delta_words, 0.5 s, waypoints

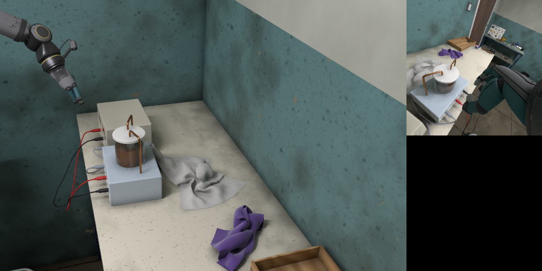R -335 566 1161, 37 91 16, 40 0 -92, 15, tips 14 20 90, 14 59 91, 5 37 62. Base. Camera 836, 2 50 87, 100 -4 0

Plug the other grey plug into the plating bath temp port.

R left 1 up 1 open 1t500499500i500500500m500500499 B523493500
